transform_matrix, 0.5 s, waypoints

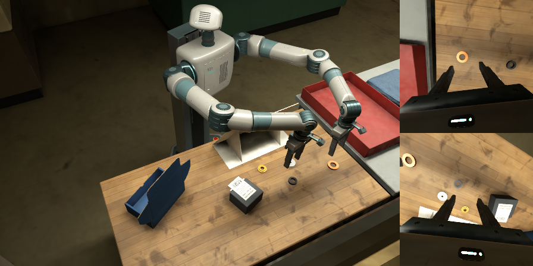R 714 -68 196, -1 -3 -100, -1 -100 3, 66. L 796 191 148, 6 1 -100, -2 -100 -1, 78. Base. Camera 1108 -931 1348, -52 42 -74, 65 76 -3
right matrix: 1.000 -0.012 -0.008 0.714 -0.012 -0.999 -0.033 -0.068 -0.008 0.033 -0.999 0.196; gripper: 0.066
left matrix: 0.998 -0.016 0.064 0.796 -0.017 -1.000 0.012 0.191 0.064 -0.013 -0.998 0.148; gripper: 0.078
base: 0.000 0.000 0.000

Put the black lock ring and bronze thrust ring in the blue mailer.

right matrix: 1.000 -0.002 0.002 0.729 -0.002 -1.000 -0.001 -0.028 0.002 0.001 -1.000 0.083
left matrix: 1.000 -0.006 0.005 0.813 -0.006 -1.000 0.000 0.214 0.005 0.000 -1.000 0.080
